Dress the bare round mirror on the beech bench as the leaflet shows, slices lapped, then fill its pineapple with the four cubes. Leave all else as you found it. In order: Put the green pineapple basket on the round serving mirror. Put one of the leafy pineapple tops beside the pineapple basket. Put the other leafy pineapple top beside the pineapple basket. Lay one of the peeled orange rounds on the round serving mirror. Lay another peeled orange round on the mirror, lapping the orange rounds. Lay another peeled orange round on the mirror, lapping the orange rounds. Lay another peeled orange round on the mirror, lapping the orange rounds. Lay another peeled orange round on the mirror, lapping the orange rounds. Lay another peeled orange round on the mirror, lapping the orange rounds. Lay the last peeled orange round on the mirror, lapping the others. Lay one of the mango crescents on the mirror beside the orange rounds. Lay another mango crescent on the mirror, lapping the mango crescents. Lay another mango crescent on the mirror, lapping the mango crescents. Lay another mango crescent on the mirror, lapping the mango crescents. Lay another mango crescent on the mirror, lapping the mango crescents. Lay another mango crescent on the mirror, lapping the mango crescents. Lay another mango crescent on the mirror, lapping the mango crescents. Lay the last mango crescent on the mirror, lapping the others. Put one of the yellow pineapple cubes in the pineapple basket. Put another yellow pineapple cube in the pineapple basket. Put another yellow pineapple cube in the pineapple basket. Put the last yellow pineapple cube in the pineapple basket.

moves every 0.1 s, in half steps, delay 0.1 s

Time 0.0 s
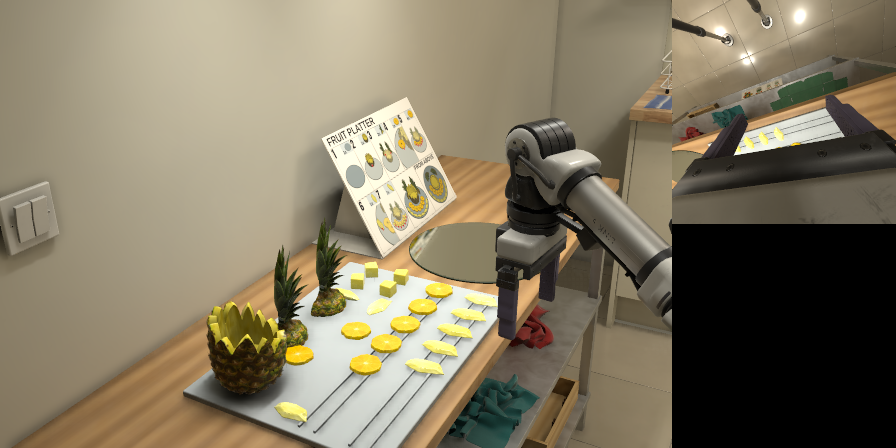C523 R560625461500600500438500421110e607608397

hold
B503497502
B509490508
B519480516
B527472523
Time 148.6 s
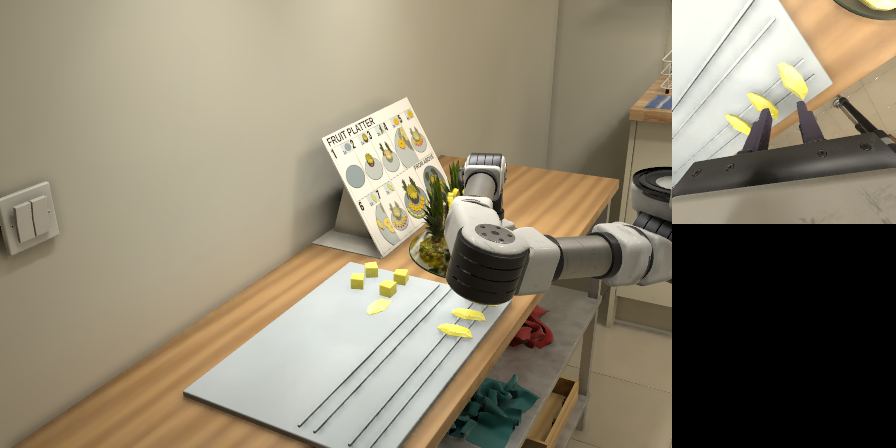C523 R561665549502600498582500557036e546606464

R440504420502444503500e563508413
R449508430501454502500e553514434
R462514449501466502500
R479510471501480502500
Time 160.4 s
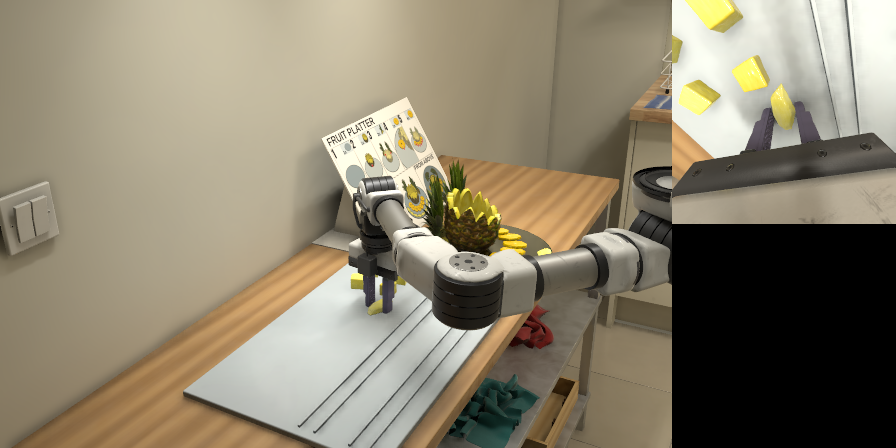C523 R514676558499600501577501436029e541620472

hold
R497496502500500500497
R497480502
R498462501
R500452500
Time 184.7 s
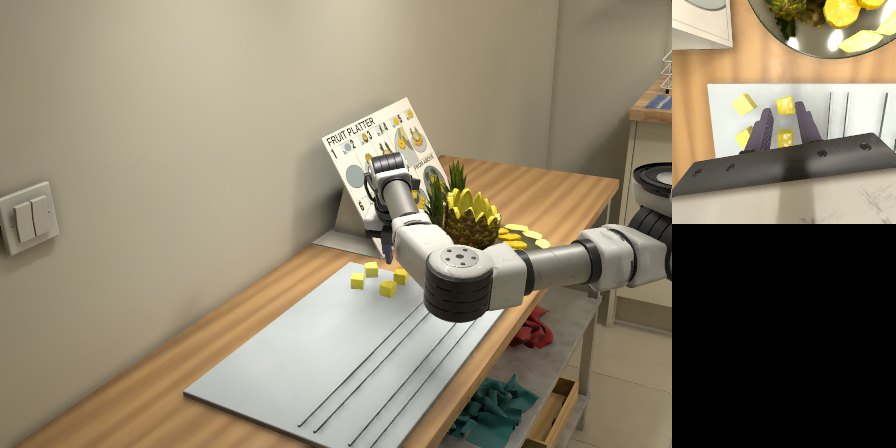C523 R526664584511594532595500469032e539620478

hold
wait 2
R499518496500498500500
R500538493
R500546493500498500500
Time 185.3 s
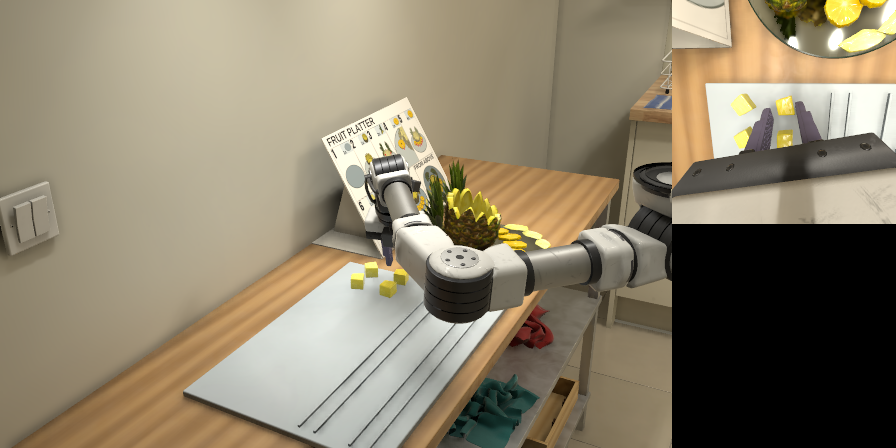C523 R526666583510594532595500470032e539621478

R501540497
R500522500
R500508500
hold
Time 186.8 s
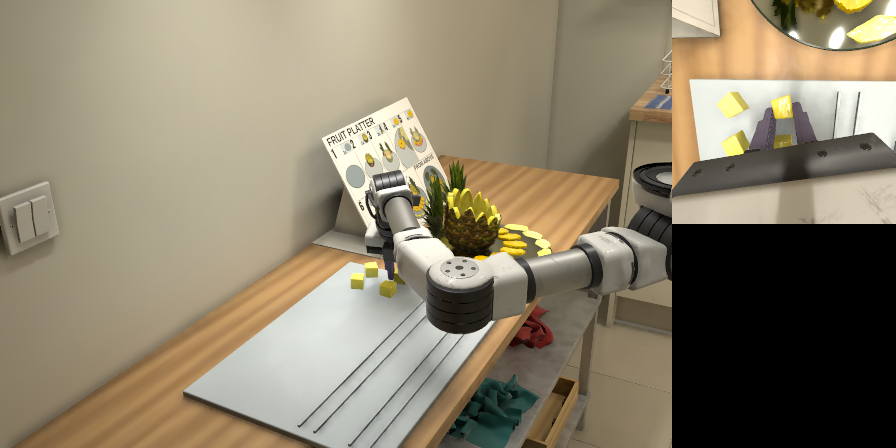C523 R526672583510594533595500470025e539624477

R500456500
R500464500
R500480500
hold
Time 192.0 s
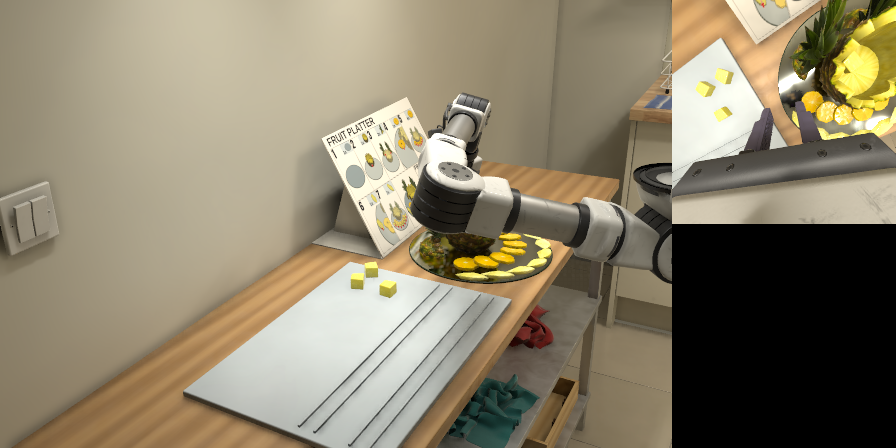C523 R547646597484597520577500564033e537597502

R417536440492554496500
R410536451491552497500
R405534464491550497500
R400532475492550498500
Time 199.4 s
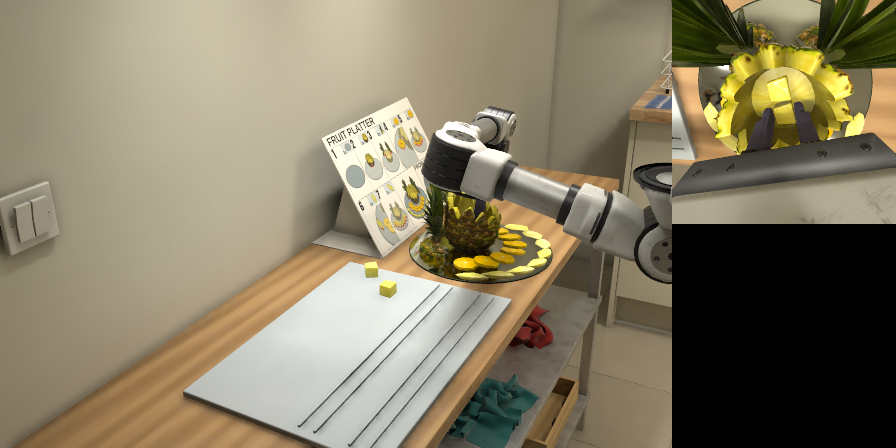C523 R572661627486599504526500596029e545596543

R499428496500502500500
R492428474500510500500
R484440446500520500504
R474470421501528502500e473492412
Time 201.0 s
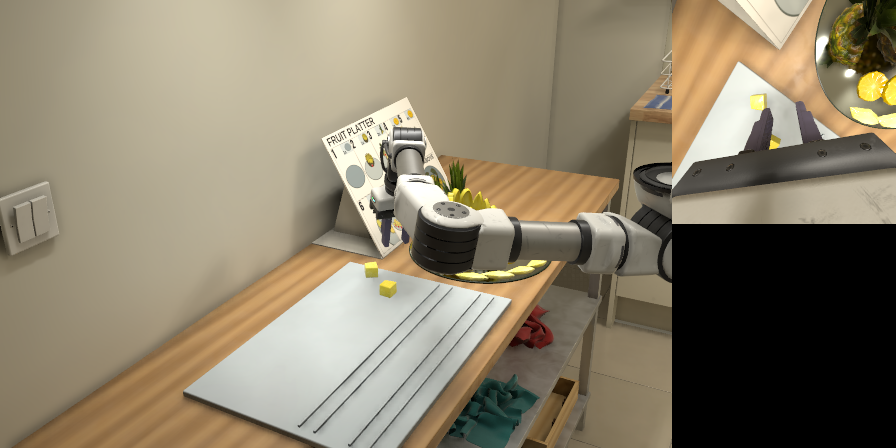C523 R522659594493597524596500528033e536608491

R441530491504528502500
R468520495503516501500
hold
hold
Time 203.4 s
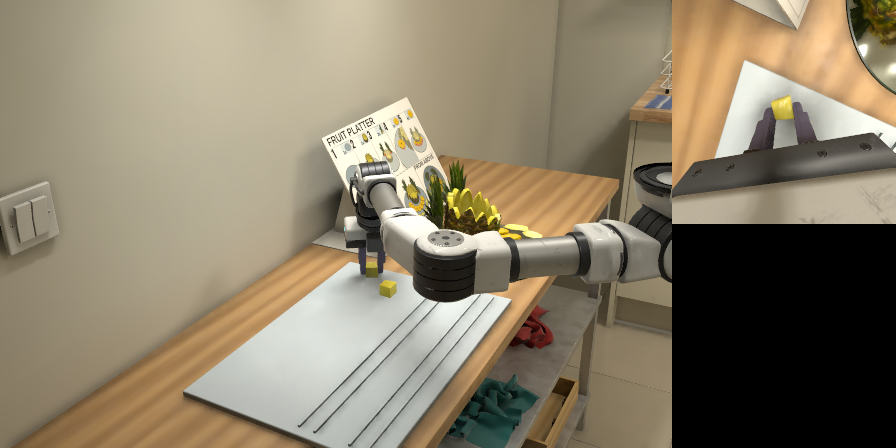C523 R512673592497596527600500509025e536619490

hold
R500498500
R500484500
R500470500
R500458500
R500458500
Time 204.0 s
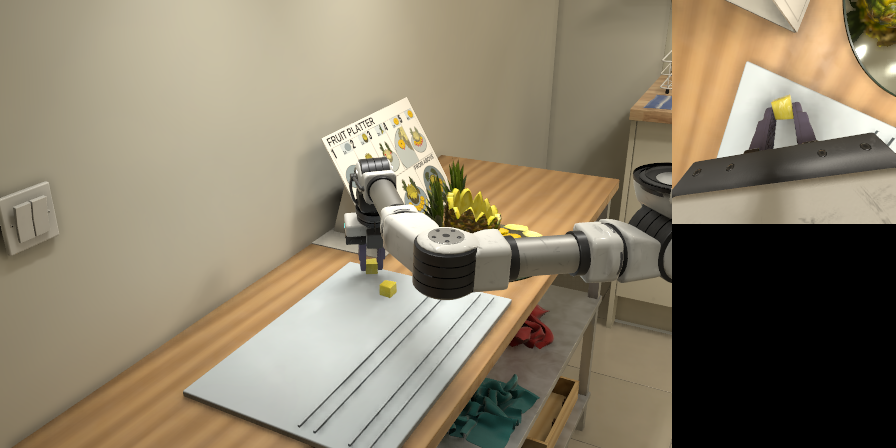C523 R512670592497596527600500509024e536618490

R500472500
hold
R500500500
hold
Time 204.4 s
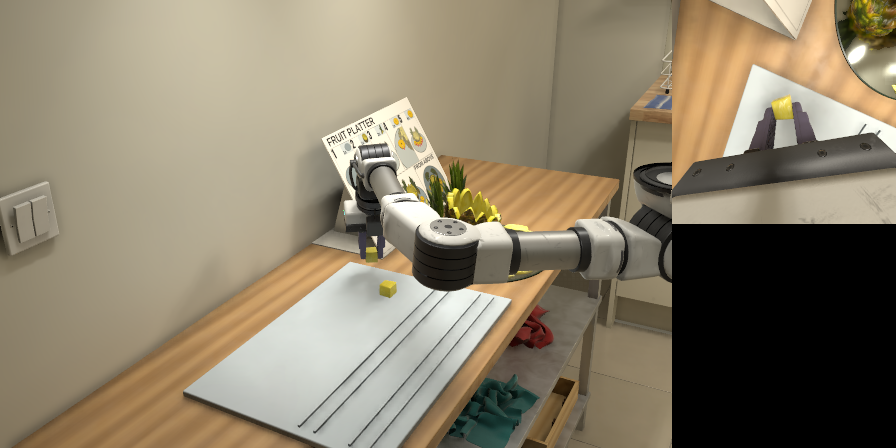C523 R512664592497596527600500509024e536615490

R503498501502498499500
R518488502502490499500
R538476504501480502500e503486493
R559466509499470503500e502478499
R572460515500464500500e502466506
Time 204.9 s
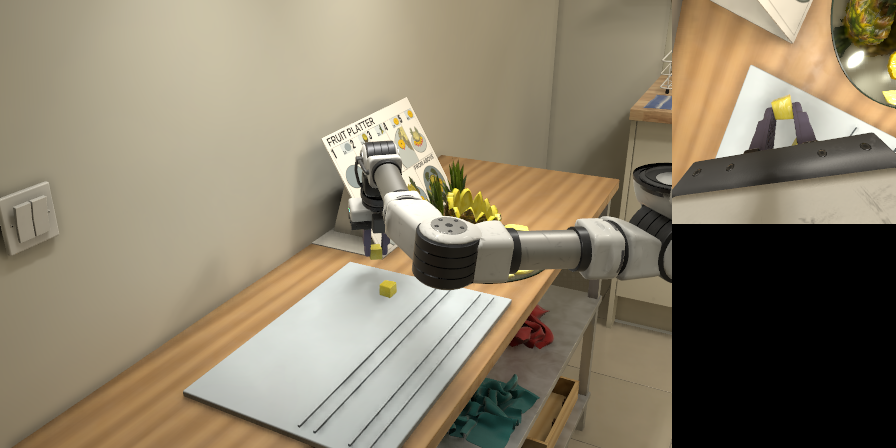C523 R515662592495596527599500516024e536613489

R583456524502456499500
R590458527500452500500
R593456532500448500500
R595456536500446500500
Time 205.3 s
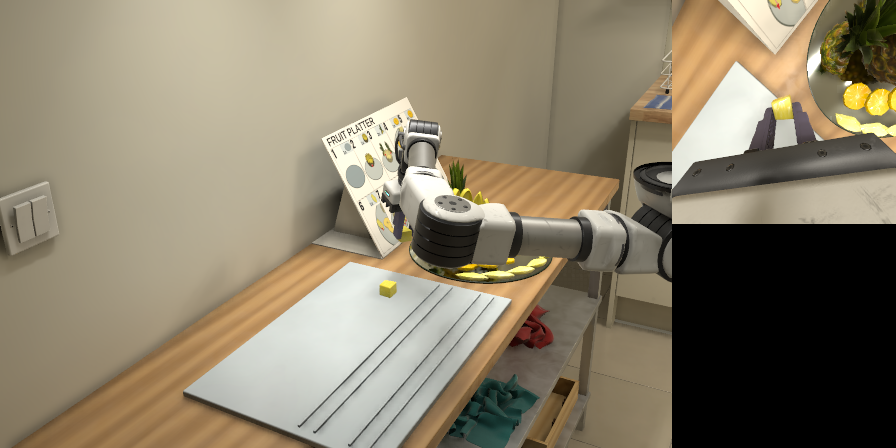C523 R532653596487596525590500544024e536604493

R596458537502446499500
R596460540502446499500
R593462544502446499500
R589462552500446500500e520468607
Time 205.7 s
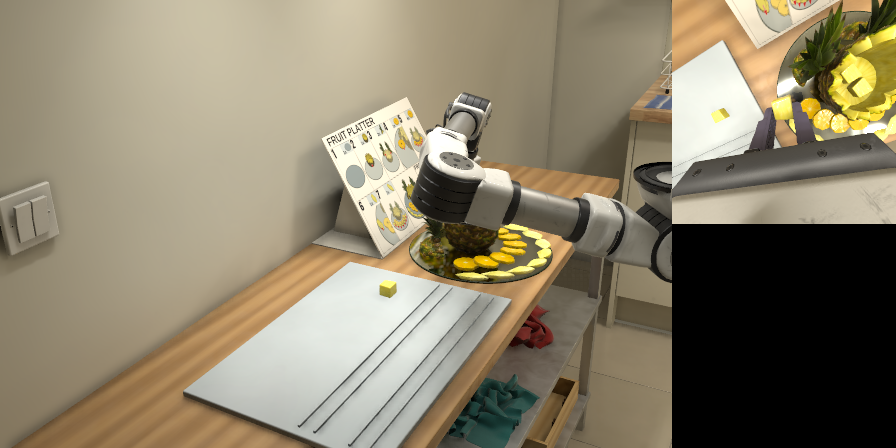C523 R551645604479596518567500575024e538592507

R574466566500448500500e521490620
R556476578500450500500e529494620
R524502584500462500500
R499530582500476500500
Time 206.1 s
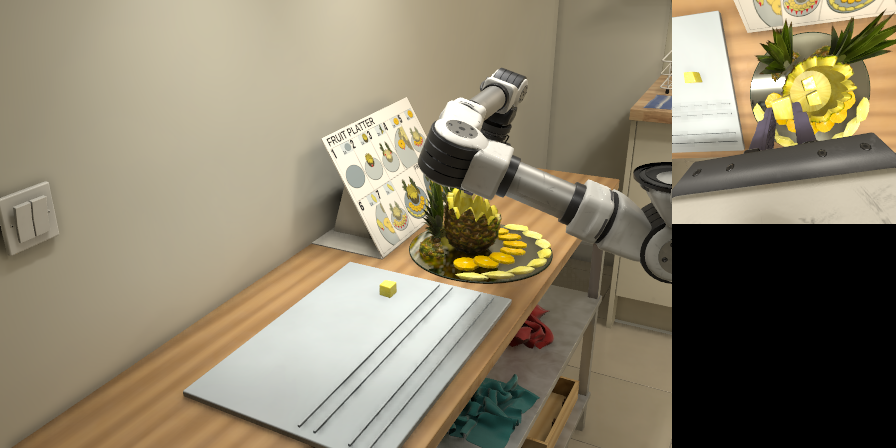C523 R567638616474596509535501594024e544587530

R487558556502488499500
R492574527
R494570506
R498558501
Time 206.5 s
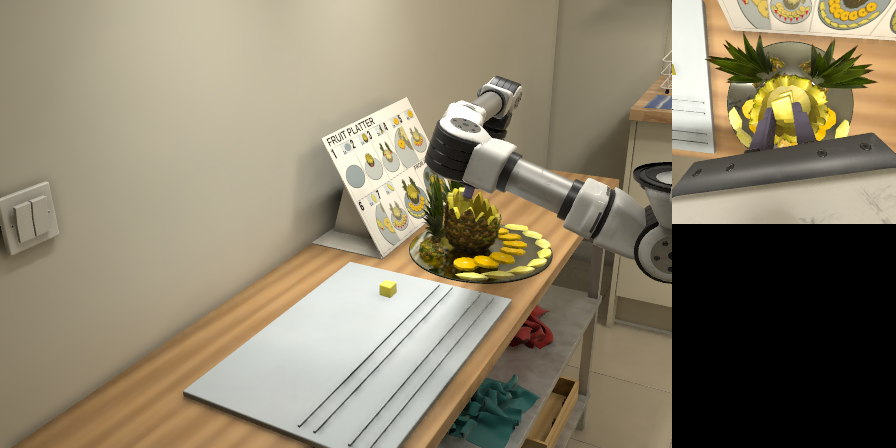C523 R566648628473596506523501597024e547592542

R500544500
R500530500
R500516500
R500504500500500500505
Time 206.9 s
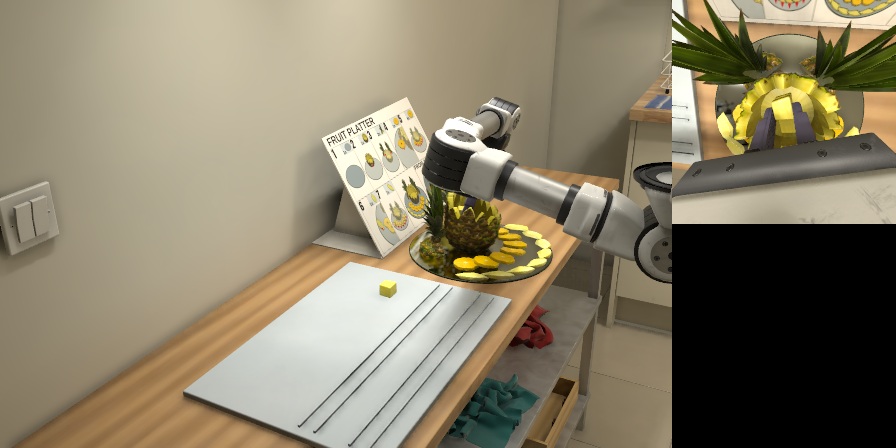C523 R566657629473596506524500597024e545596543

hold
hold
R500500500
hold
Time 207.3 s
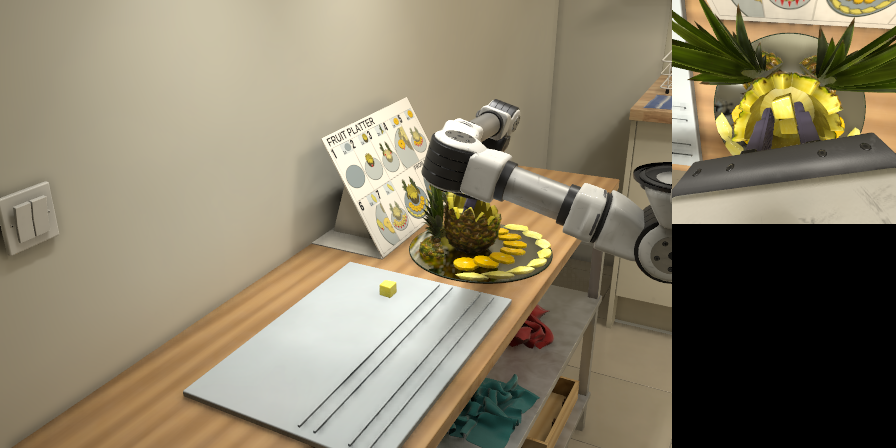C523 R566658629473596506524500597029e545597543

hold
R500480500
R500456500
R500434500
R498426494500496500500
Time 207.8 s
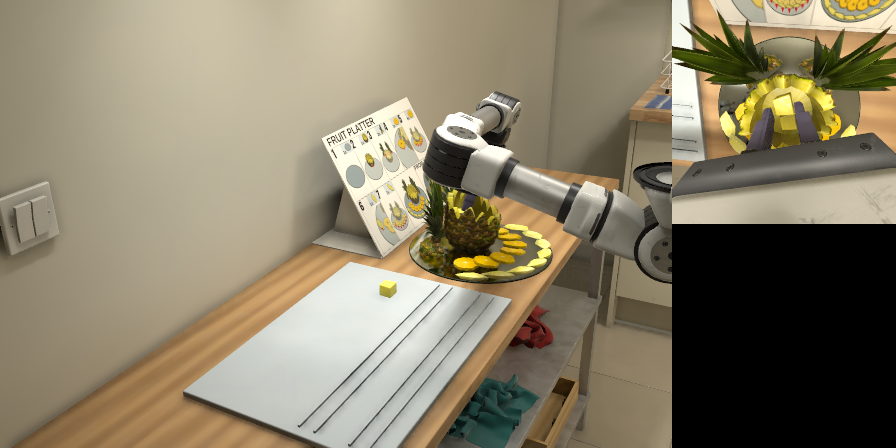C523 R566652629473596506524500597029e546595543

R494430473499488498500
R485446445499476496504
R474478421499464491500
R466510408500454488500
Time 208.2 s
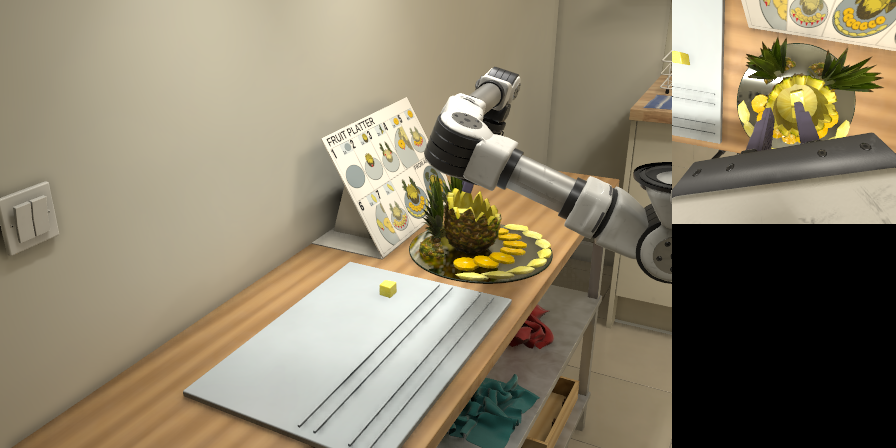C523 R564639621475597503512500599030e546588538

R455530405500450488500e471518416
R445536409501450490500e473524412
R438536416502448489500e477526414
R432536422502448489500
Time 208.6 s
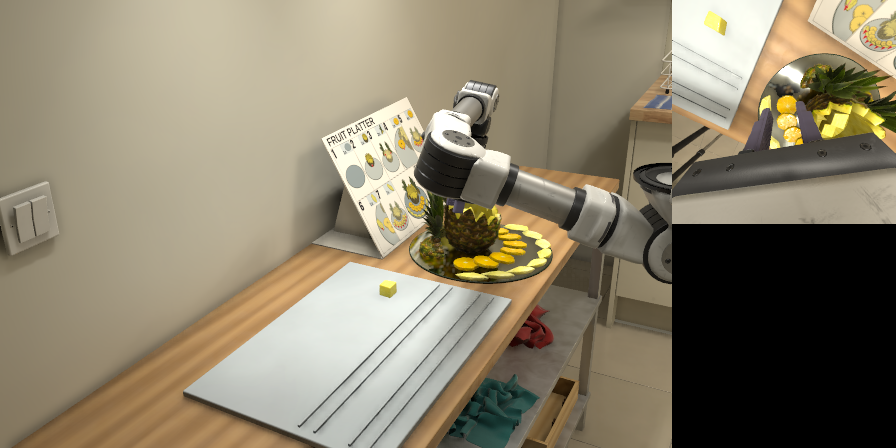C523 R554645602482598496477500597033e540590521

R426536427502450489500
R423536431503450491500
R423534433506450491500
R421534435506450491500
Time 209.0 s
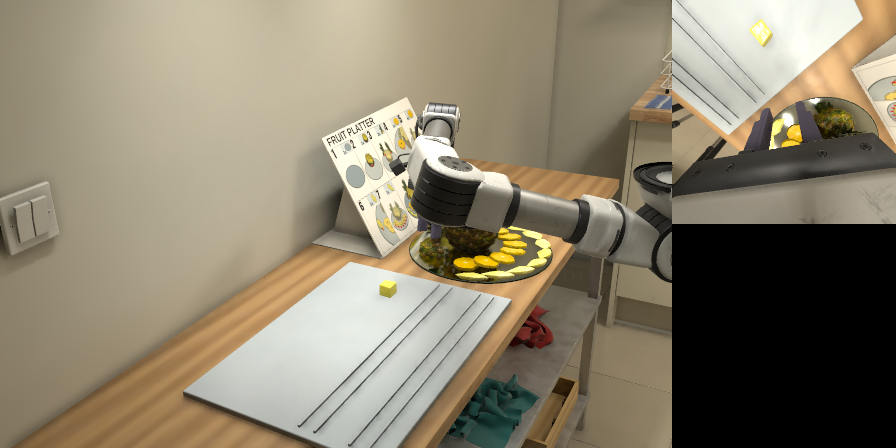C523 R539652588492600494444500583033e538595504

R421536437507450493500
R425538441507454493500
R439538451507462496500
R454536463505472497500
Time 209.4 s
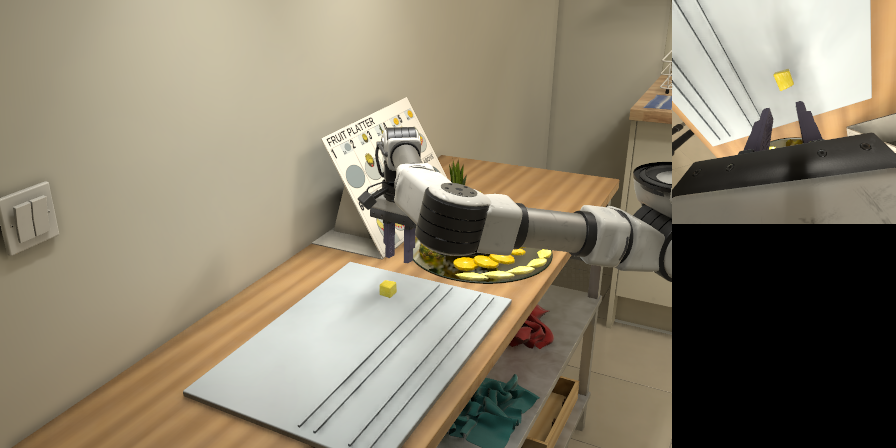C523 R523660575499600498419501559033e538600489

R475522480502484499500
hold
R500500500
hold
hold
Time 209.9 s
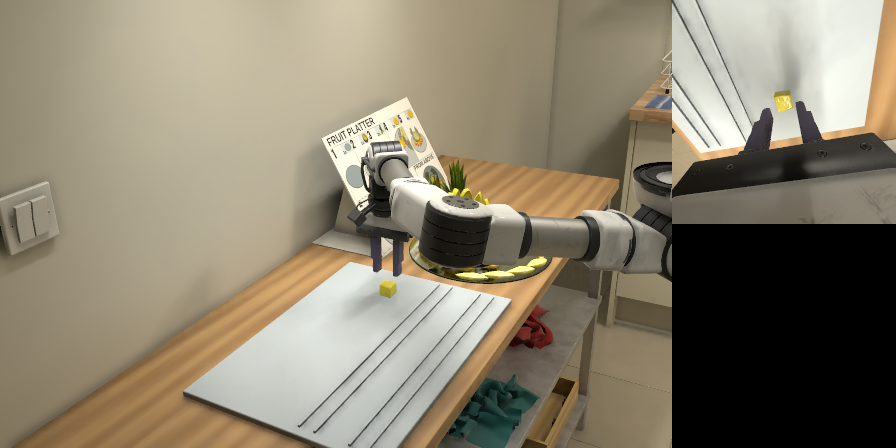C523 R519664572500600499414501551033e538603485

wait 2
R501518502501498502500
R501538502e496526498
R501546502500498500500
R500540500
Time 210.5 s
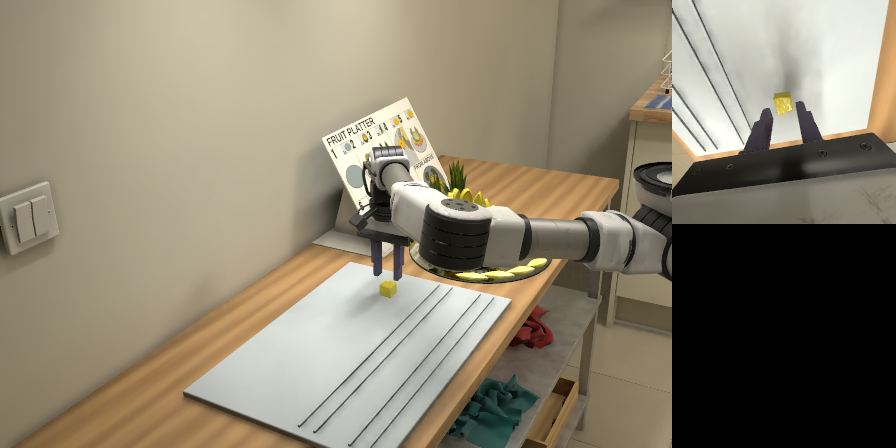C523 R519667572500600500413500550033e538605484

R500522500
R500508500
hold
R500500500500500500497
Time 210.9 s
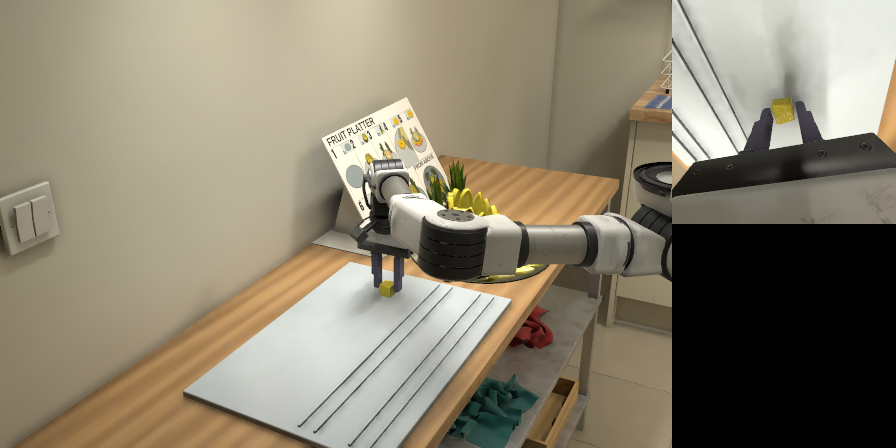C523 R519673572500600500413500550033e537608485

hold
hold
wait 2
R500500500500500500497
hold
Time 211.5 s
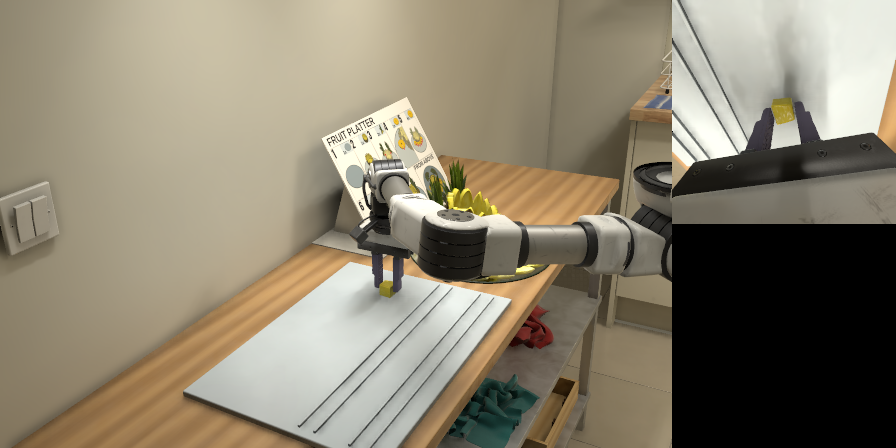C523 R519673572500600500413500550030e537608485

R500500500500500500497
hold
R500500500500500500497
hold
hold
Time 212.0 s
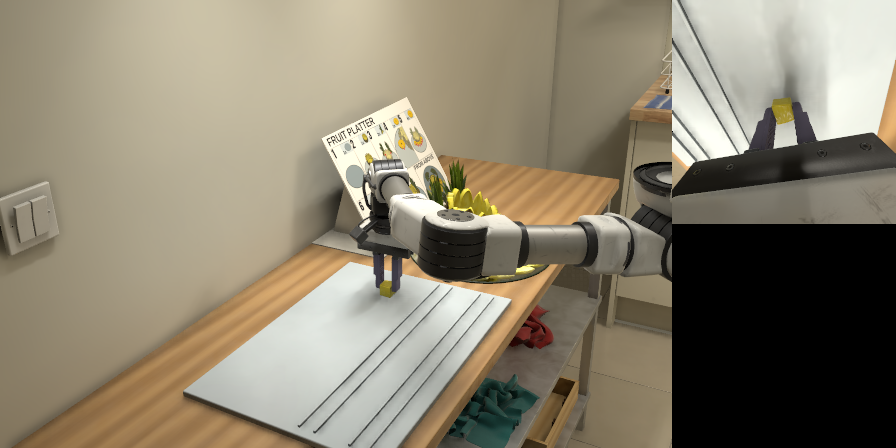C523 R519673572500600500413500550024e537608485

R500498500
R500484500
R500470500
R500458500
R499458498
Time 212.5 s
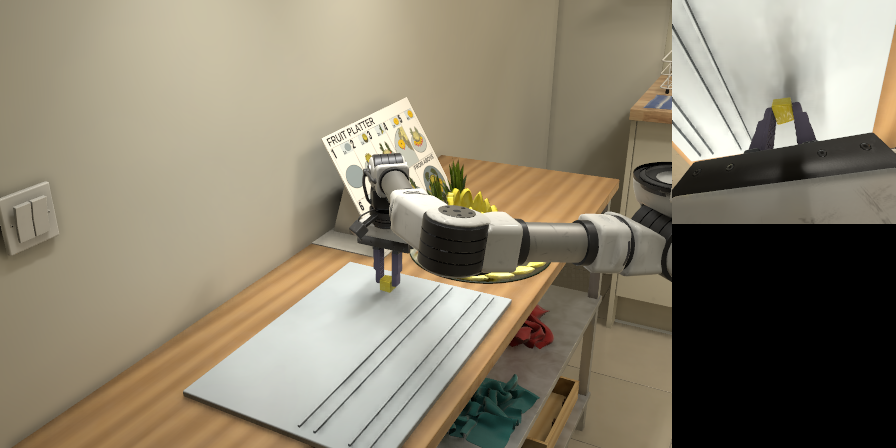C523 R519669572500600500413500550024e538607485

R499472498
hold
hold
hold
R511482510500506500500
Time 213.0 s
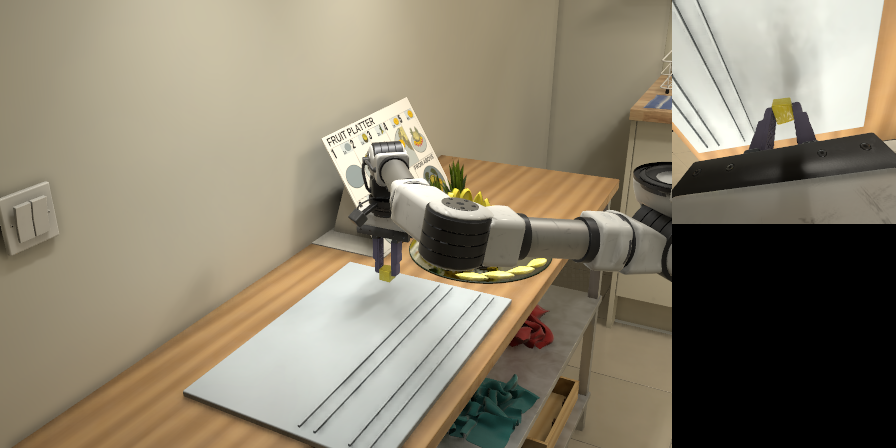C523 R519664572500600500413500550024e538604484

R524462518500514500500
R541454530500524500500
R555460540500534500500
R571466554500544500500
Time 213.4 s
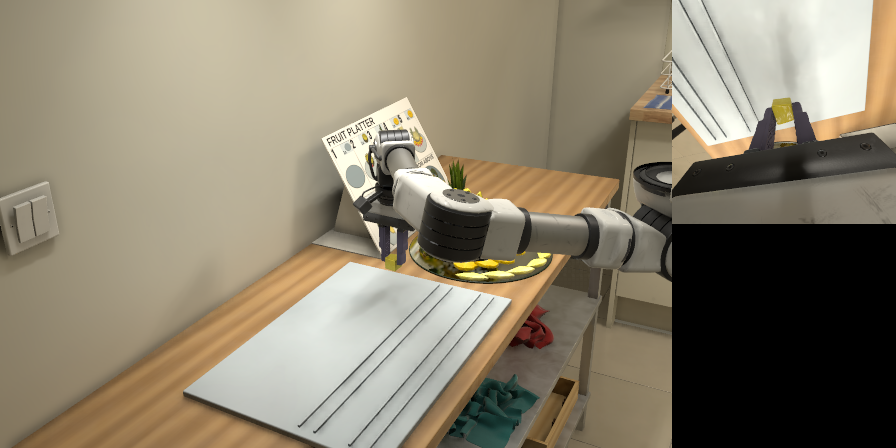C523 R524658575500600500418500557024e538601487

R580468560500548500500
R585472564499550498500
R586474565499552498500e495496568
R587476567502554499500e496500574
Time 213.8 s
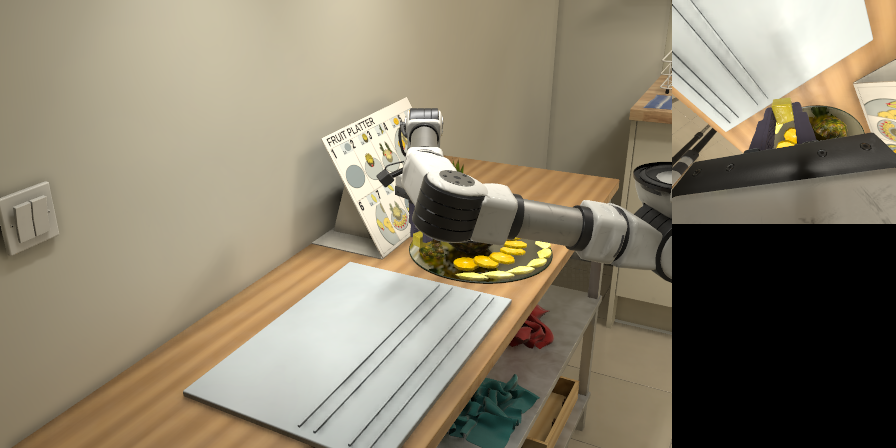C523 R539651587500600500441500581024e537598497

R586476568502554499500
R584476569500554500500
R582476573500552500500
R575476578500552500500
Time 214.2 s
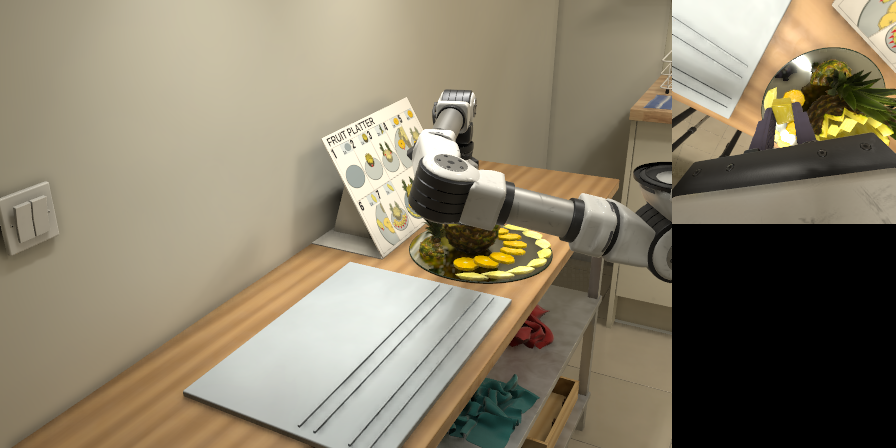C523 R557646600500600500476500597024e537596513

R567480583499552498500
R550488591499550498500
R533502591502544499500e526516591
R517532566503528501500
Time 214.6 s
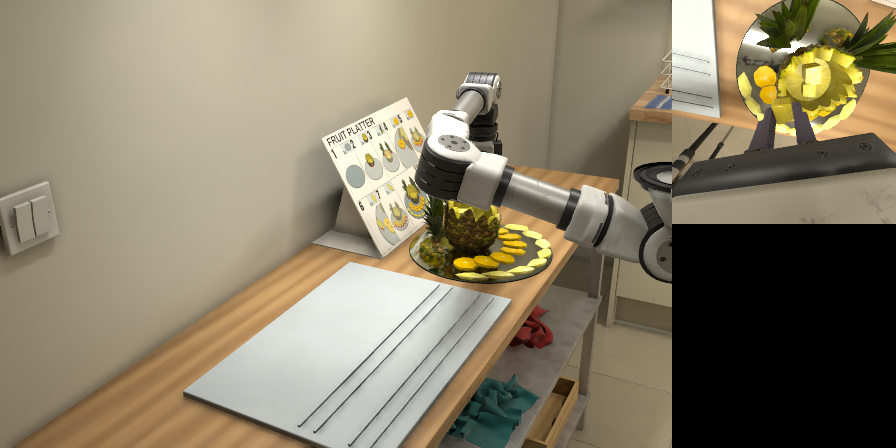C523 R571642617500600499513501599024e542595534

R506560534500514500500
R498566511
R499556503
R499540498503500501500
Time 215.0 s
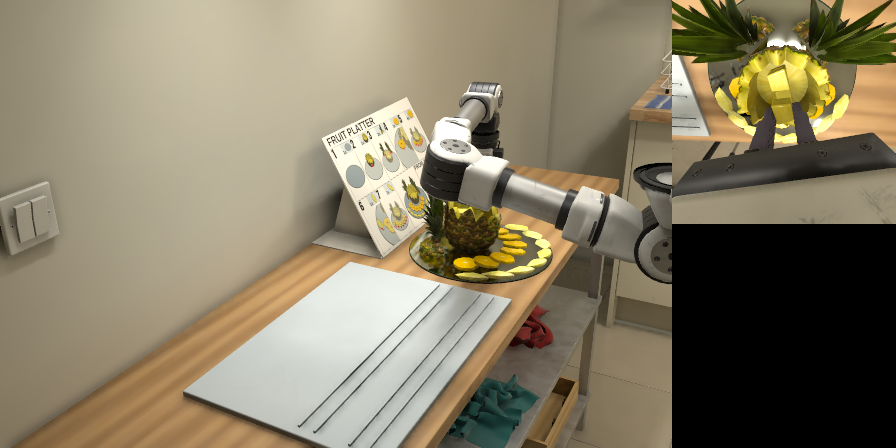C523 R573652627500600499527501596024e544601543

R499530498
R497516499
R500506500500500500505
hold
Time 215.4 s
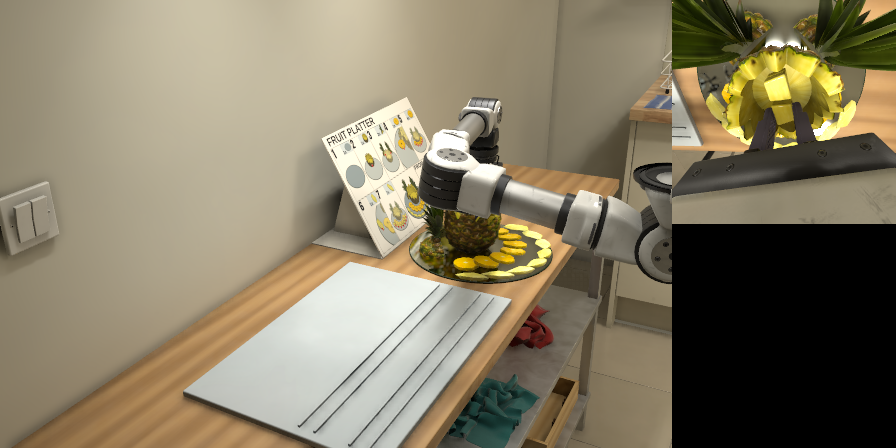C523 R573658627500600500527500596024e543604542

hold
hold
hold
hold
R500478500
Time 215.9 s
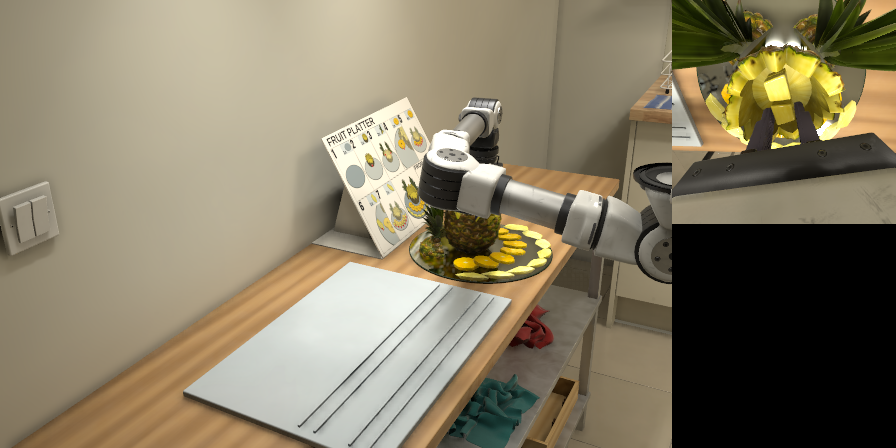C523 R573658627500600500527500596029e543604542

R500454500
R500434500
R503426498
R523420487
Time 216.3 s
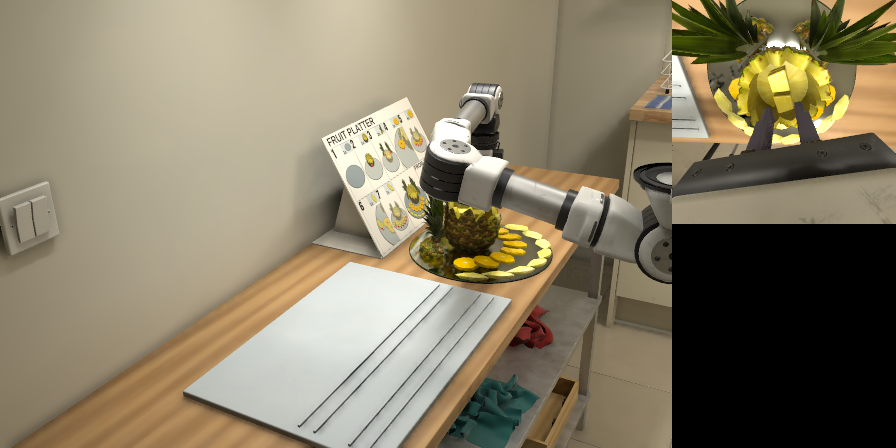C523 R573648627500600500527500596029e544600542

R546422475
R567432460e507466493
R580444454500500500540
R585454451500500500540
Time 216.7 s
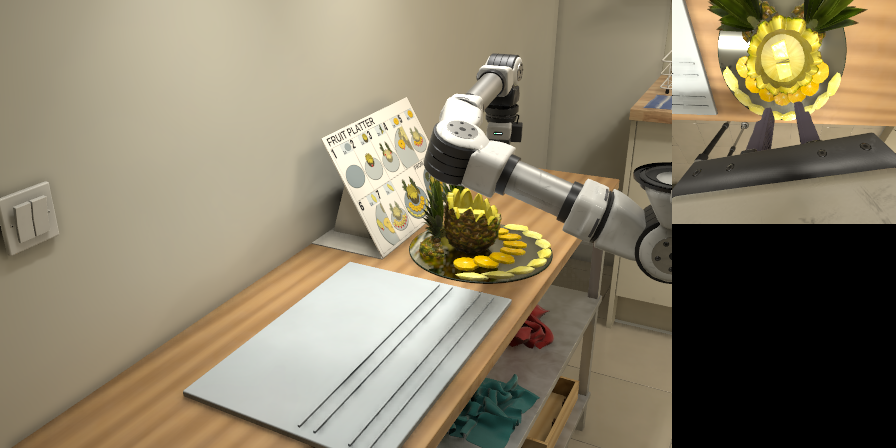C523 R583633621500600500527500596029e546592541

R584462452499500498540
R569472459499500498540
R552480470499500498540
R530490483499500498540
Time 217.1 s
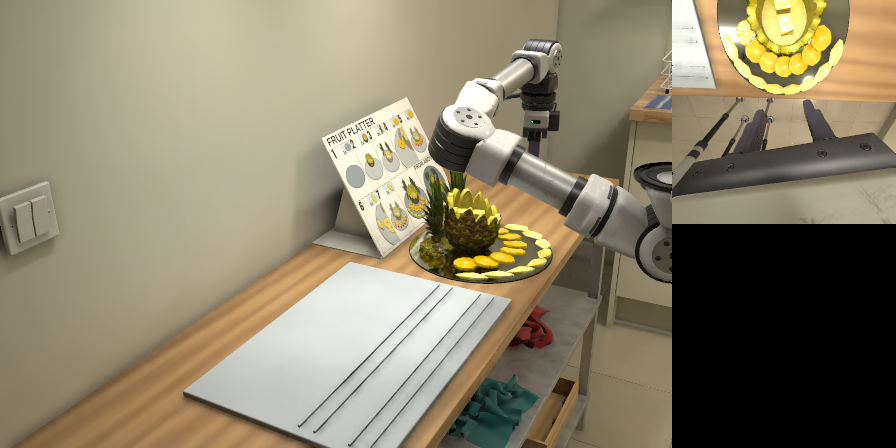C523 R598626611500600500527500596059e548586539

R511496495500500500540
R500500500500500500540
hold
hold
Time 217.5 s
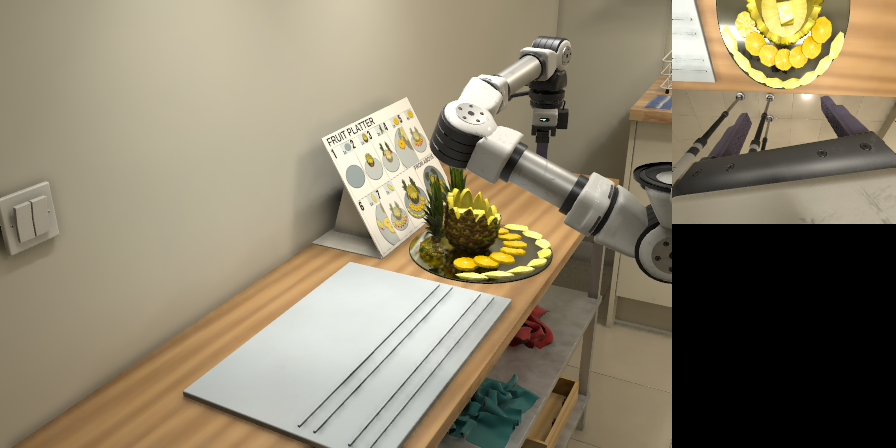C523 R601625610500600500527500596105e548584539

hold
hold
hold
hold
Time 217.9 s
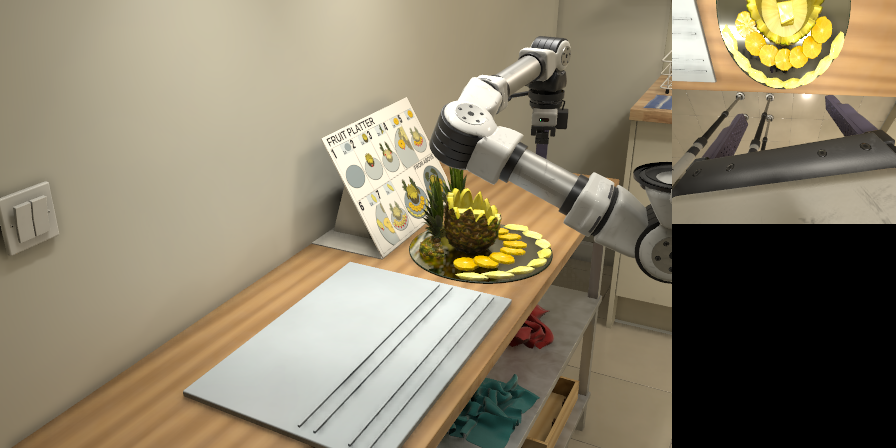C523 R601625610500600500527500596109e548584539

hold
hold
hold
hold
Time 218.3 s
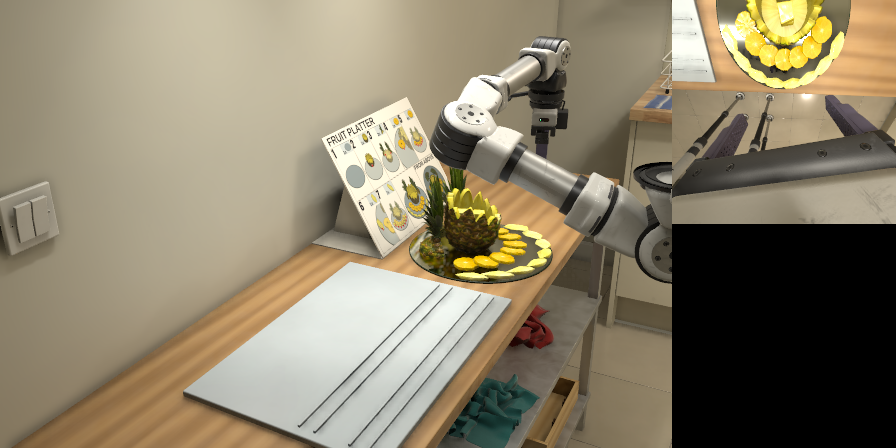C523 R601625610500600500527500596109e548584539

done
